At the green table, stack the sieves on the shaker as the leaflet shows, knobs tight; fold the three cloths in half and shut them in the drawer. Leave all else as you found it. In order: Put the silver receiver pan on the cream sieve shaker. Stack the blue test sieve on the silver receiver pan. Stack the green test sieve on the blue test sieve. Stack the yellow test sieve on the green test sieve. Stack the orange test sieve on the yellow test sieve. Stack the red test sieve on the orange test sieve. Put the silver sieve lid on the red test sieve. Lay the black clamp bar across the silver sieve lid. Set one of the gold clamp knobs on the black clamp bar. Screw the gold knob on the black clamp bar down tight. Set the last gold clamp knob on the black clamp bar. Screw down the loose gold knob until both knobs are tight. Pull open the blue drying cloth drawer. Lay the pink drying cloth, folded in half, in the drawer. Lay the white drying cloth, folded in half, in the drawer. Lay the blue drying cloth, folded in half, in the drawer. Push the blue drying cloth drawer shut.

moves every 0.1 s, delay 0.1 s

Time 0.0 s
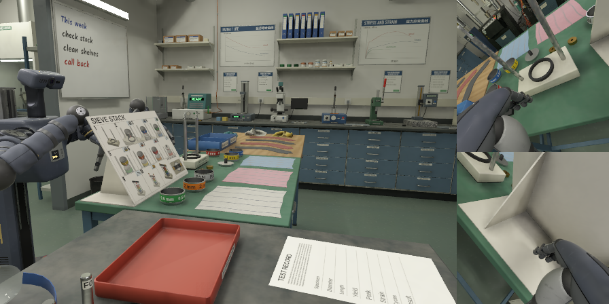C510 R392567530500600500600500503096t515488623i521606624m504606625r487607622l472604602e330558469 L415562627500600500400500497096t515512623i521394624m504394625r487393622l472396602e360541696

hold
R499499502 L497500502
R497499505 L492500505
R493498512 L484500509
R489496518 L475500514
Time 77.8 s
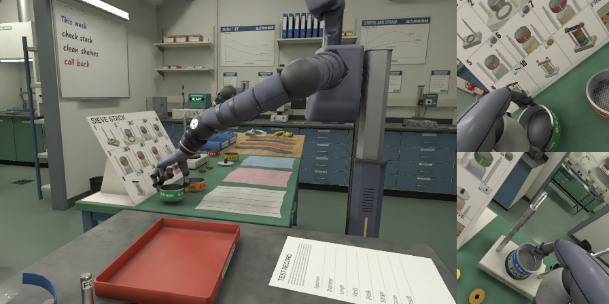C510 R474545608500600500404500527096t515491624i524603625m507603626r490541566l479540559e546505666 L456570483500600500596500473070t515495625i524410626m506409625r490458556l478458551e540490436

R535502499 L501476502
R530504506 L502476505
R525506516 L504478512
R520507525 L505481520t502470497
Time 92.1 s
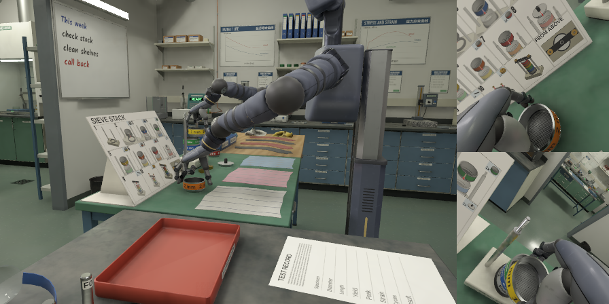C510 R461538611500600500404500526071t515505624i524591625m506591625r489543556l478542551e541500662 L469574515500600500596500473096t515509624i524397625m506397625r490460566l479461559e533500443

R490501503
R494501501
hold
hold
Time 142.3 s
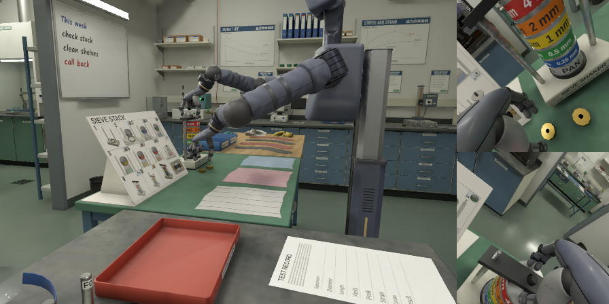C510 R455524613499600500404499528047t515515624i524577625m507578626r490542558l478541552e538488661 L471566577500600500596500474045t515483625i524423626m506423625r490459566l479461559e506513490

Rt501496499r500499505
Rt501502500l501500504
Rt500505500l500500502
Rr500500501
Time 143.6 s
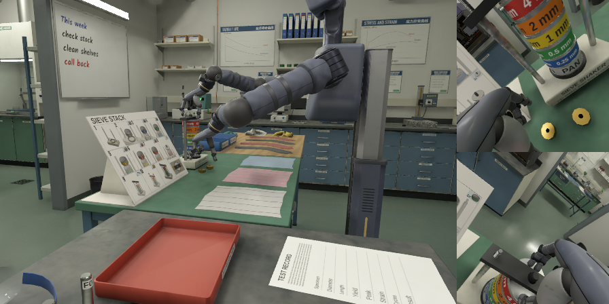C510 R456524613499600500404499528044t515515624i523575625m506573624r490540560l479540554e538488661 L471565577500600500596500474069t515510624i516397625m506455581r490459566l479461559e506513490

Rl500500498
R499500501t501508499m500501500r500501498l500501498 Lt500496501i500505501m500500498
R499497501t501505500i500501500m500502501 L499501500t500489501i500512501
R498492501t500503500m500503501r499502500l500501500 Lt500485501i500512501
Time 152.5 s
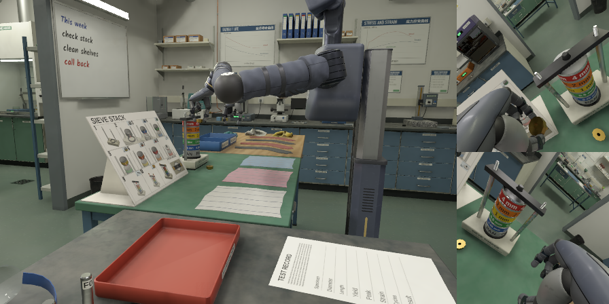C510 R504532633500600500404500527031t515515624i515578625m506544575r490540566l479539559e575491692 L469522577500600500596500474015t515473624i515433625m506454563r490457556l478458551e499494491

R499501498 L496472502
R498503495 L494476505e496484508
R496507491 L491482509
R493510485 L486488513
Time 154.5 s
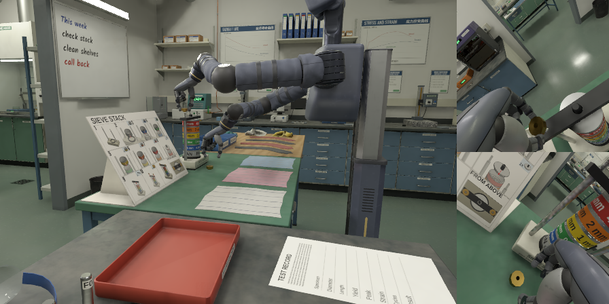C510 R480567595501600500403501526031t515515624i515578625m506544575r490540566l479539559e545512659 L451514595500600500596500474015t515473624i515433625m506454563r490457556l478458551e496486512

R497506498
hold
R500500500
hold
L500500500
hold
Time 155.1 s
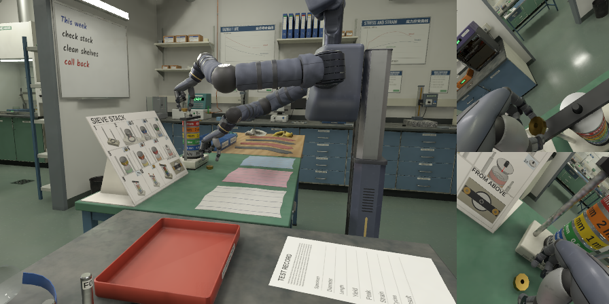C510 R479569594500600500403500526031t515515624i515578625m506544575r490540566l479539559e544514657 L451514595500600500596500474015t515473624i515433625m506454563r490457556l478458551e496486512

hold
L500500500
L500501500
L500502500
hold
L500501500
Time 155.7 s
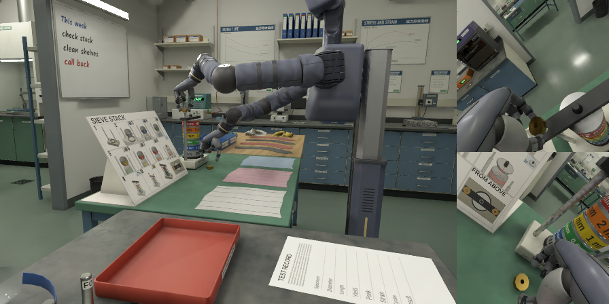C510 R479569594500600500403500526031t515515624i515578625m506544575r490540566l479539559e544514657 L451514595500600500596500474015t515473624i515433625m506454563r490457556l478458551e496486512

L500501500
L501502500
hold
L500501500
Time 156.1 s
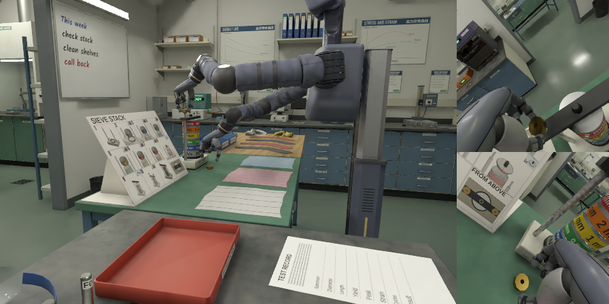C510 R479569594500600500403500526031t515515624i515578625m506544575r490540566l479539559e544514657 L451515595500600500596500474015t515473624i515433625m506454563r490457556l478458551e496487512

L500501500
L500501500
hold
hold
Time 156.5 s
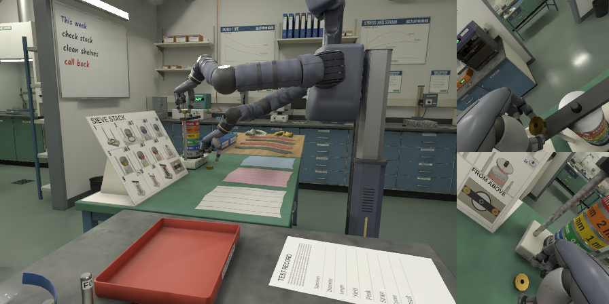C510 R479569594500600500403500526031t515515624i515578625m506544575r490540566l479539559e544514657 L451516595500600500596500474015t515473624i515433625m506454563r490457556l478458551e496487512

L500500500
hold
hold
hold
L501500500
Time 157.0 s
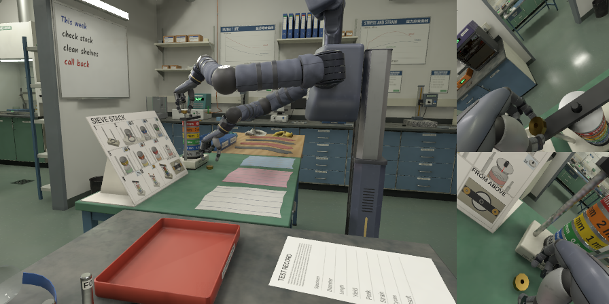C510 R479569594500600500403500526031t515515624i515578625m506544575r490540566l479539559e544514657 L450516595500600500596500474015t515473624i515433625m506454563r490457556l478458551e496487512

hold
L500501500
L500501500
L500501500
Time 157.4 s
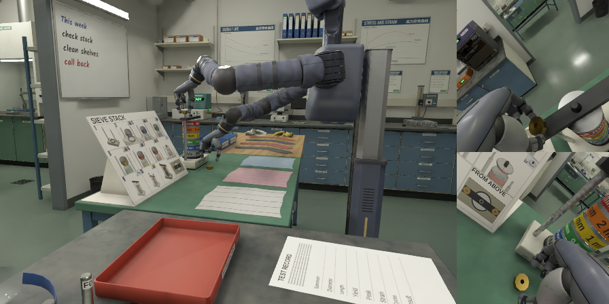C510 R479569594500600500403500526031t515515624i515578625m506544575r490540566l479539559e544514657 L450516595500600500596500474015t515473624i515433625m506454563r490457556l478458551e496487512

L501501500
L501502500e500498498
L500502500
L500501500
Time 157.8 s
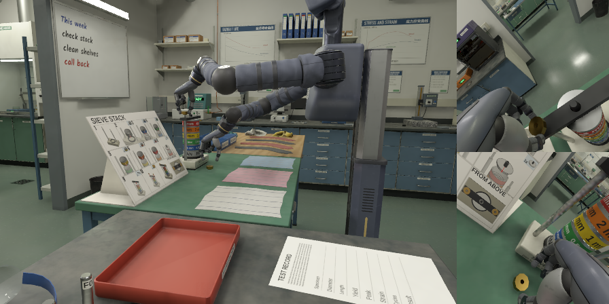C510 R479569594500600500403500526031t515515624i515578625m506544575r490540566l479539559e544513657 L451517595500600500596500474015t515473624i515433625m506454563r490457556l478458551e496487512

L500502500
hold
L500501500
L501502500
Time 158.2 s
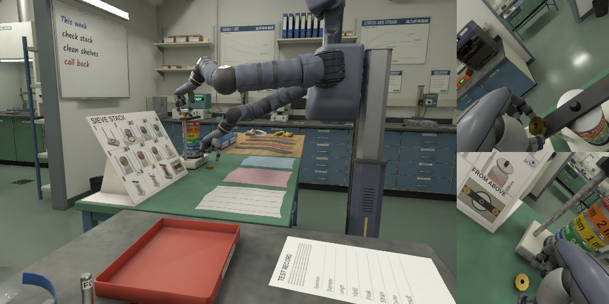C510 R479569594500600500403500526031t515515624i515578625m506544575r490540566l479539559e544513657 L451518595500600500596500474015t515473624i515433625m506454563r490457556l478458551e496487512

L501502500
L500502500
hold
hold
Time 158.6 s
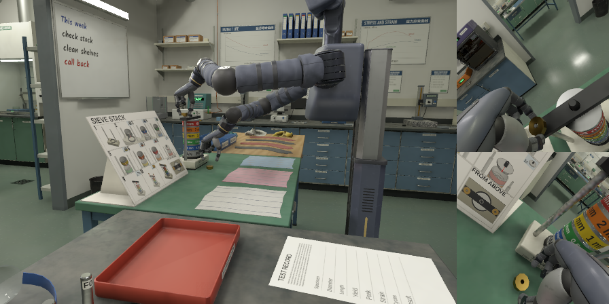C510 R479569594500600500403500526031t515515624i515578625m506544575r490540566l479539559e544513657 L451519595500600500596500474015t515473624i515433625m506454563r490457556l478458551e496488512

L501500500
hold
L500500500
hold
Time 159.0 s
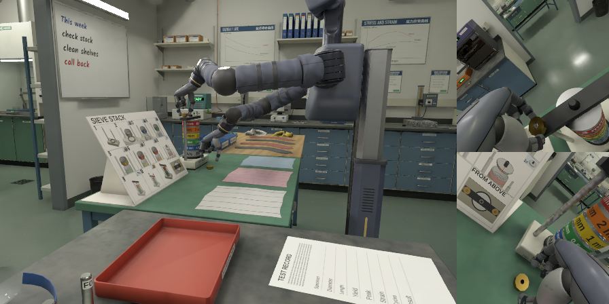C510 R479569594500600500403500526031t515515624i515578625m506544575r490540566l479539559e544513657 L451519595500600500596500474015t515473624i515433625m506454563r490457556l478458551e496488512

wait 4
L500500500
L500501500
hold
L500502500
hold
L501502500
L500503500
hold
L500500500
hold
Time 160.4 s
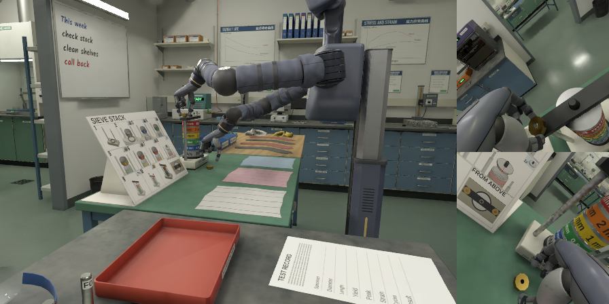C510 R479569594500600500403500526031t515515624i515578625m506544575r490540566l479539559e544513657 L451519595500600500596500474015t515473624i515433625m506454563r490457556l478458551e496488512

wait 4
Lt501493498i501507498m500500501r500500501l500500501
Lt500504500i500496500m500500502r500501502
Lt500505500i500495500m500500503r500501502l500501502
Li499496500r500501502
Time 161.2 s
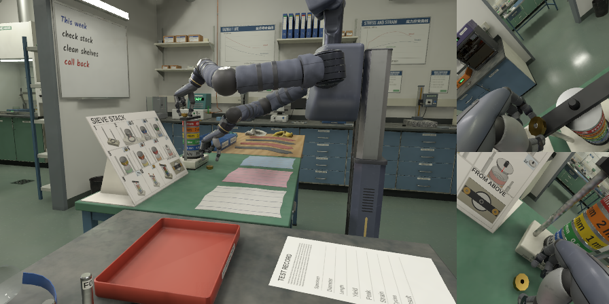C510 R479569594500600500403500526031t515515624i515578625m506544575r490540566l479539559e544513657 L451519595500600500596500474018t515476624i515431625m506455564r490457558l478458552e496488512

Lt502502500m500500502r500500502l501501502
L501499500m500500502r500500502
Lt502499500i500501500l501500502
L500499500t500495500i500506500m500500502r500500501
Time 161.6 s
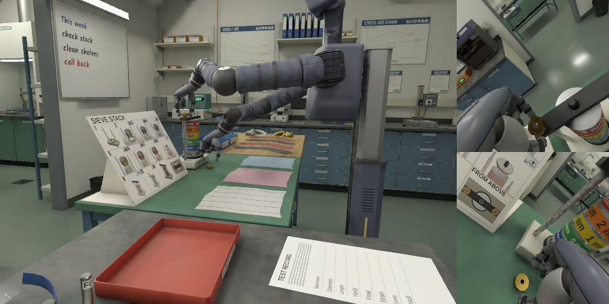C510 R479569594500600500403500526031t515515624i515578625m506544575r490540566l479539559e544513657 L451519595500600500596500474022t517478624i515428625m506455567r490458560l478459554e496488512

Lt500488498i501512498r500500501
Lt500484497i502516497
Lt497486497i502515497r500500501
Li503514497m500500501
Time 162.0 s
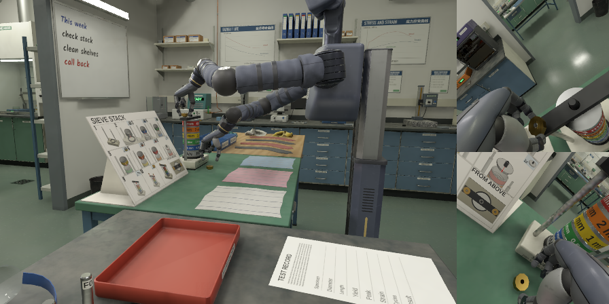C510 R479569594500600500403500526031t515515624i515578625m506544575r490540566l479539559e544513657 L451519595500600500596500474015t516474624i515433625m506455568r490458561l479459555e496488512

Lt496486497i504514497
Lt496485497i505515496l500500501
Lt496484497i505515496
Lt497483497i505516496
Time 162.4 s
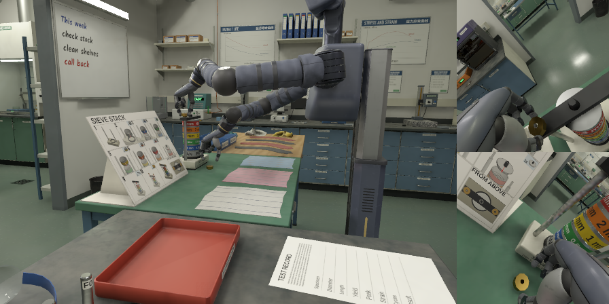C510 R479569594500600500403500526031t515515624i515578625m506544575r490540566l479539559e544513657 L451519595500600500597500474014t511473624i519433626m506455569r490458562l478459556e496488512

Lt498482497i504517495
Lt499482498i501517496
Li499517496
Lt496498500i502503500
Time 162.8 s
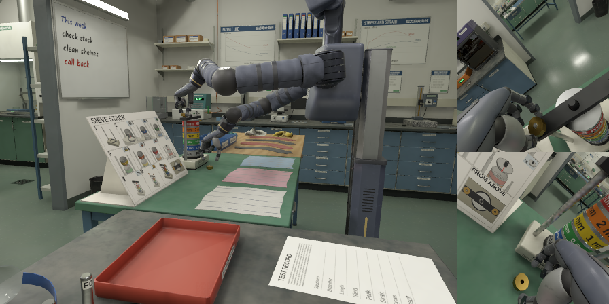C510 R479569594500600500403500526031t515515624i515578625m506544575r490540566l479539559e544513657 L451519595500600500596500474006t501467624i529437626m506455569r490458562l478459556e496488512

Lt496502500i504500500
Lt496503500i503498499
Lt501506500i499496499
Lt508508500i491492500
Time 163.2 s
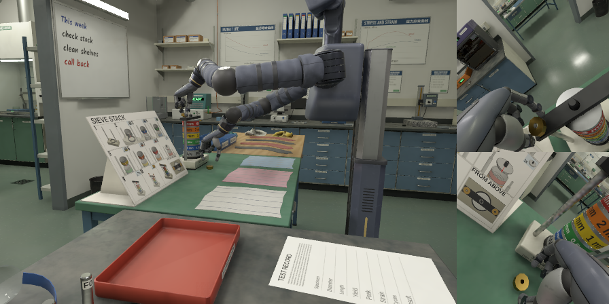C510 R479569594500600500403500526031t515515624i515578625m506544575r490540566l479539559e544513657 L451519595500600500597500474007t497468624i533438625m506455569r490458562l478459556e496488512

Lt516509500i485491500
Lt517507500i484494500
Lt512500499i490501499
Lt505492498i496509499
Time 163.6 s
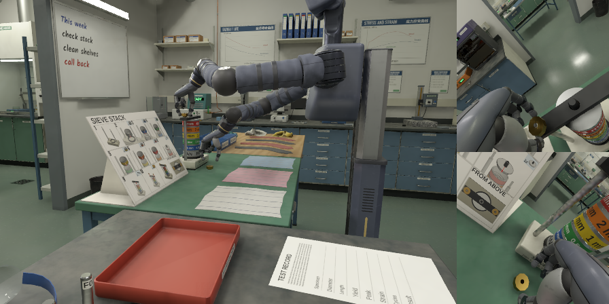C510 R479569594500600500403500526031t515515624i515578625m506544575r490540566l479539559e544513657 L451519595500600500596500474021t514477624i517428625m506455569r490458562l478459556e496488512

Lt502485497i501515498
Lt497486497i502515497
hold
Lt497487497i503514496
Lt496486497i504515496m500500501
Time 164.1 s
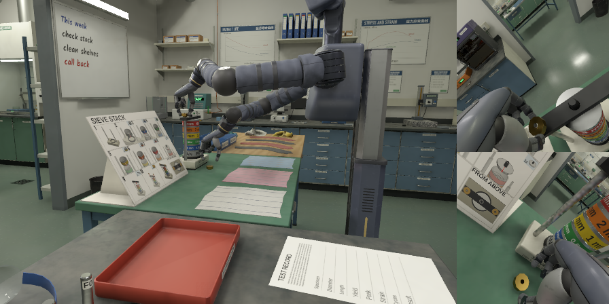C510 R479569594500600500403500526031t515515624i515578625m506544575r490540566l479539559e544513657 L451519595500600500596500474015t515473624i515432625m506455569r490458562l478459556e496488512

Lt496485497i506515496
Lt496484497i506516496
Lt497483497i505517496
Lt498482498i502518496
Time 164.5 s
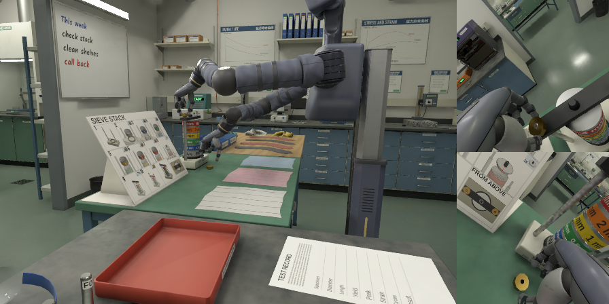C510 R479569594500600500403500526031t515515624i515578625m506544575r490540566l479539559e544513657 L451519595500600500597500474013t509472624i522433626m506455570r490458562l478459556e496488512

hold
Lt496497500i503505499
Lt496500500i503502499
Lt495502500i504500499
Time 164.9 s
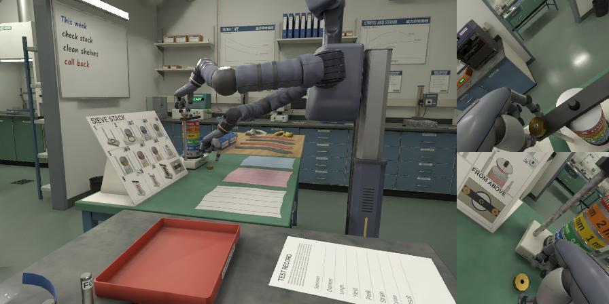C510 R479569594500600500403500526031t515515624i515578625m506544575r490540566l479539559e544513657 L451519595500600500597500474005t500466624i530437626m506455570r490458562l478459556e496488512

Lt499504500i501498500
L501500500t506508500i495494500
Lt514509500i487492500
Lt518508500i483493500
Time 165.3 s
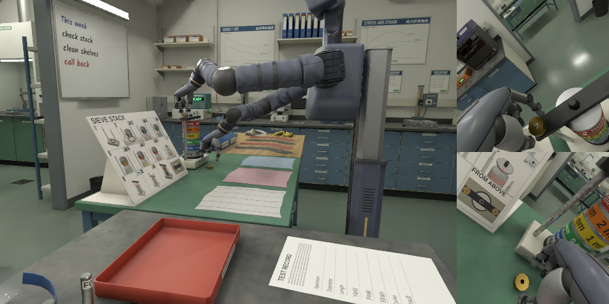C510 R479569594500600500403500526031t515515624i515578625m506544575r490540566l479539559e544513657 L451519595500600500596500474010t498470624i532435626m506455570r490458562l478459556e496488512

Lt514503500i487498500
Lt507495499i494505499
Lt502488498i499513498
Lt501484497i502516497
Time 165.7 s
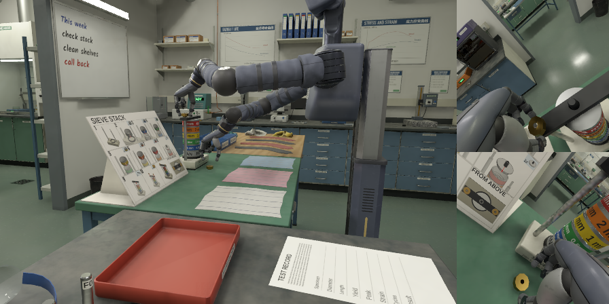C510 R479569594500600500403500526031t515515624i515578625m506544575r490540566l479539559e544513657 L451519595500600500596500474018t516476624i515430625m506455570r490458562l478459556e496488512

Lt497487497
Lt497487497
L500500500t496486497i504514496
Lt496485497i505515496
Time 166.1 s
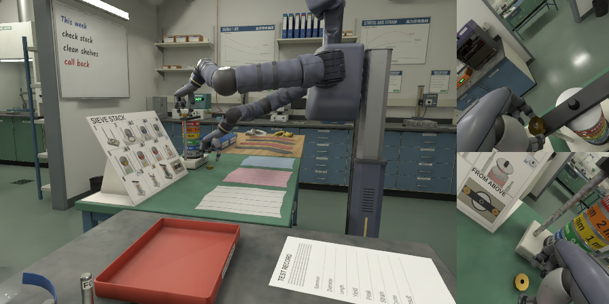C510 R479569594500600500403500526031t515515624i515578625m506544575r490540566l479539559e544513657 L451519595500600500596500474014t515473624i515433626m506455570r490458562l478459556e496488512

Lt496484497i506515496
Lt496483497i504516496
Lt498483497i503517496
Lt500483498i501517496
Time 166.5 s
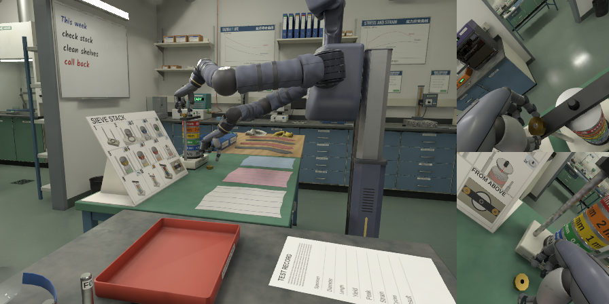C510 R479569594500600500403500526031t515515624i515578625m506544575r490540566l479539559e544513657 L451519595500600500597500474011t507471624i524434626m506455570r490458562l478459556e496488512

Lt502484498
Lt496499500i503502499
Lt495502500i504499500
Lt496503500i503498500
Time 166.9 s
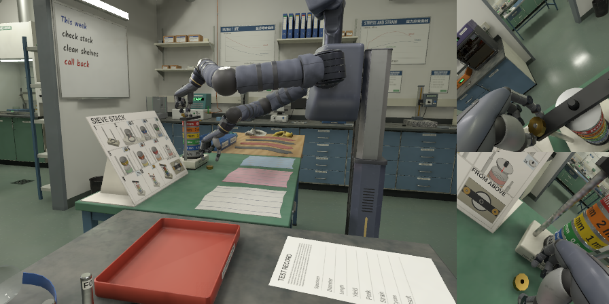C510 R479569594500600500403500526031t515515624i515578625m506544575r490540566l479539559e544513657 L451519595500600500597500474004t500466624i531439626m506455570r490458562l478459556e496488512

Lt501506500i497495500
Lt510509500i489492500
Lt517509500i484492500
Lt517506500i485495500
